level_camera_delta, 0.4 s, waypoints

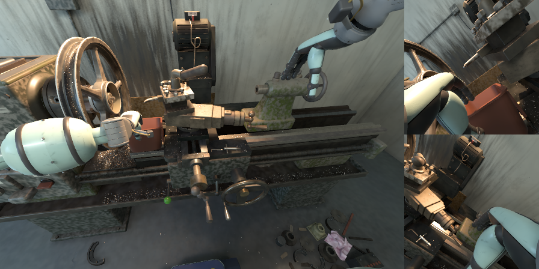R 258 170 405, 0 100 0, -13 0 99, 96, tips 15 -12 123, 21 106 124, 4 106 125, -13 107 122. L -253 397 483, -12 91 39, 18 41 -89, 55, tips 15 -12 124, 21 -81 126, 4 -82 125, -13 -83 122. Camera 518, 0 66 75, 100 0 0

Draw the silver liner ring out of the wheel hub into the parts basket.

R500501500500500500500 L496500529492498498501t500501500i500500500m500500500r500500500
